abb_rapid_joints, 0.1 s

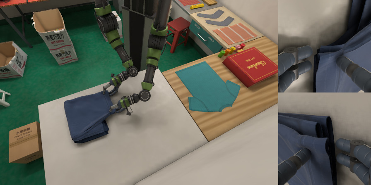R joints -67 14 42 -82 -93 -50, 417 39 34, 64 -30 -71, -57 43 -70, 34, tips 0 -27 146, 12 24 147, -12 24 147. L joints 16 -5 68 97 -59 69, 503 157 34, 44 -50 -74, 60 -45 66, 33, tips 0 25 145, 12 -25 146, -12 -25 146. Torso joints 758. Base. Camera 733 429 865, -46 -20 -87, -48 87 5
T_ROB_R: MoveAbsJ [-66.9,13.8,42.1,-81.6,-93.0,-49.5], vmax, fine, tool0;
T_ROB_R: g_MoveTo 34.3;
T_ROB_R: Set_thumb [0.0,-27.4,146.0];
T_ROB_R: Set_index [11.5,24.1,146.8];
T_ROB_R: Set_middle [-11.5,23.9,146.6];
T_ROB_L: MoveAbsJ [15.8,-4.9,67.8,97.0,-58.5,69.4], vmax, fine, tool0;
T_ROB_L: g_MoveTo 33.2;
T_ROB_L: Set_thumb [0.0,25.3,145.4];
T_ROB_L: Set_index [11.5,-24.9,146.4];
T_ROB_L: Set_middle [-11.5,-25.2,146.5];
Set_torso [758.5];
Set_base [0.0,0.0,0.0];

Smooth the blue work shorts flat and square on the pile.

T_ROB_R: MoveAbsJ [-66.6,14.8,39.4,-83.7,-94.1,-48.4], vmax, fine, tool0;
T_ROB_R: g_MoveTo 37.1;
T_ROB_R: Set_thumb [0.0,-28.1,146.0];
T_ROB_R: Set_index [11.5,24.6,146.8];
T_ROB_R: Set_middle [-11.5,25.1,146.5];
T_ROB_L: MoveAbsJ [16.6,-3.3,62.4,104.5,-62.7,61.9], vmax, fine, tool0;
T_ROB_L: g_MoveTo 31.9;
T_ROB_L: Set_thumb [0.0,23.8,144.7];
T_ROB_L: Set_index [11.5,-25.3,146.6];
T_ROB_L: Set_middle [-11.5,-25.4,146.6];
Set_base [0.1,-0.1,0.0];
